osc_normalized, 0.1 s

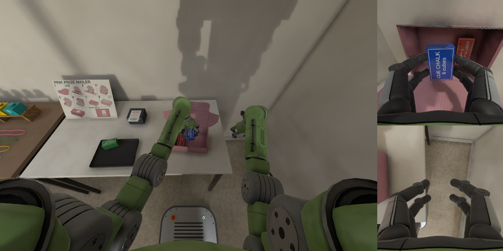R 553 -320 139, 26 -8 -96, 8 -99 10, 40, tips 18 -28 146, 18 28 147, -18 28 147, -18 -28 146. L 560 -11 135, 5 -17 -98, 10 98 -17, 47, tips 18 32 147, 18 -31 146, -18 -29 146, -18 35 146. Base. Head 0 52. Camera 109 -1 792, 61 0 -79, 0 -100 0

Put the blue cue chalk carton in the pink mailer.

[0.000, 0.000, 0.000, 0.000, 0.000, 0.000, 0.37, 0.000, 0.000, 0.000, 0.000, 0.000, 0.000, 0.000, 0.000, 0.000, 0.000, 0.000, 0.000, -0.007, -0.081, -0.001, 0.000, 0.000, 0.000, 0.49, 0.000, 0.000, 0.000, 0.000, 0.000, 0.000, 0.000, 0.000, 0.000, 0.000, 0.000, 0.000, 0.000, 0.000, 0.000, 0.000, 0.000]
